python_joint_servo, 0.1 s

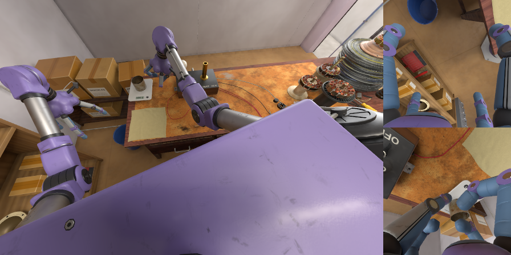R joints 45 -8 64 48 -124 -18, 751 -126 163, 16 20 -97, 36 90 24, 15, tips 0 0 179, 34 0 132, 0 35 132, -34 0 132. L joints 36 12 81 119 161 -163, 648 351 166, 0 0 -100, 0 -100 0, 195, tips 0 110 179, 110 0 179, 0 -110 179, -110 0 179. Camera 78 -27 750, 42 -20 -88, -42 -91 0
right.servo_j([0.785, -0.138, 1.125, 0.839, -2.156, -0.322])
right.gripper.move(0.015)
right.move_thumb(0.000, 0.000, 0.179)
right.move_index(0.034, 0.000, 0.132)
right.move_middle(0.000, 0.035, 0.132)
right.move_ring(-0.034, 0.000, 0.132)
left.servo_j([0.624, 0.201, 1.421, 2.078, 2.808, -2.851])
left.gripper.move(0.195)
left.move_thumb(0.000, 0.110, 0.179)
left.move_index(0.110, 0.000, 0.179)
left.move_middle(0.000, -0.110, 0.179)
left.move_ring(-0.110, 0.000, 0.179)

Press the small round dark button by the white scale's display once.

right.servo_j([0.804, -0.191, 1.013, 0.718, -1.958, -0.324])
right.gripper.move(0.014)
right.move_middle(0.000, 0.034, 0.132)
right.move_ring(-0.035, 0.000, 0.132)
left.servo_j([0.624, 0.202, 1.421, 2.080, 2.808, -2.850])
